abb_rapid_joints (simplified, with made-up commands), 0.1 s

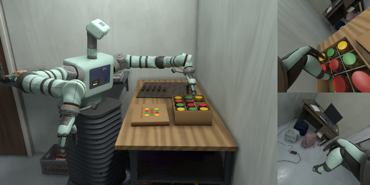R joints 74 91 -64 81 94 -99 113, 531 -585 142, 0 1 -100, 33 -94 -1, 38, tips 12 5 104, 13 73 105, 5 37 62. L joints 85 49 -54 69 106 -76 17, 667 151 142, 0 0 -100, -76 64 0, 37, tips 12 -5 105, 13 -73 106, 5 -36 62. Torso joints 211. Base. Camera 1117 -974 546, -56 77 -31, 82 57 -4
T_ROB_R: MoveAbsJ [74.2,91.3,-63.6,81.3,94.1,-99.4,112.5], v10, fine, tool0;
T_ROB_R: g_MoveTo 38.0;
T_ROB_R: Set_thumb [12.4,4.5,104.5];
T_ROB_R: Set_index [12.8,73.2,105.4];
T_ROB_R: Set_middle [5.4,36.9,62.1];
T_ROB_L: MoveAbsJ [85.2,48.6,-54.3,68.9,105.7,-76.0,17.3], v10, fine, tool0;
T_ROB_L: g_MoveTo 37.4;
T_ROB_L: Set_thumb [12.4,-4.9,104.7];
T_ROB_L: Set_index [12.8,-73.5,105.7];
T_ROB_L: Set_middle [5.2,-36.4,62.3];
Set_torso [210.9];
Set_base [0.0,0.0,0.0];

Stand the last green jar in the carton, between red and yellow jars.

T_ROB_R: MoveAbsJ [74.2,91.5,-63.6,81.6,94.2,-99.5,112.7], v20, fine, tool0;
T_ROB_R: g_MoveTo 38.5;
T_ROB_R: Set_thumb [12.4,4.9,104.5];
T_ROB_R: Set_index [12.8,72.6,105.4];
T_ROB_R: Set_middle [5.4,37.0,61.7];
T_ROB_L: MoveAbsJ [83.9,53.0,-55.0,74.7,103.2,-75.1,24.3], v300, fine, tool0;
T_ROB_L: Set_thumb [12.5,-4.7,104.7];
T_ROB_L: Set_index [12.4,-74.4,105.6];
T_ROB_L: Set_middle [5.3,-36.5,61.8];
Set_base [0.1,-0.1,0.0];
